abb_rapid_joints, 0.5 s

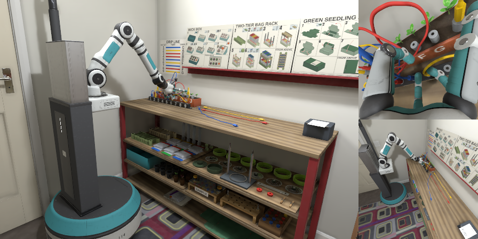R joints 7 30 116 147 26 23, 737 -15 865, 83 13 -55, -54 -8 -84, 37, tips 0 -26 133, 113 -36 129, 17 22 133, -16 22 133, -113 -37 129. Torso joints 563. Base. Camera -623 -1312 1173, 71 65 -27, 68 -74 2
MoveAbsJ [7.2,30.2,115.9,146.6,25.9,22.5], vmax, fine, tool0;
g_MoveTo 37.2;
Set_thumb [0.0,-25.7,132.7];
Set_index [112.8,-36.4,129.3];
Set_middle [16.5,22.1,132.9];
Set_ring [-15.6,21.6,133.0];
Set_little [-112.9,-36.8,129.0];
Set_torso [562.9];
Set_base [0.0,0.0,0.0];

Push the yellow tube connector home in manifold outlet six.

MoveAbsJ [7.2,30.7,116.0,147.3,26.5,21.7], vmax, fine, tool0;
g_MoveTo 24.0;
Set_thumb [0.0,-19.2,132.4];
Set_index [112.8,-36.4,128.3];
Set_middle [11.3,15.6,132.8];
Set_ring [-11.6,15.6,132.9];
Set_little [-112.7,-36.2,128.8];
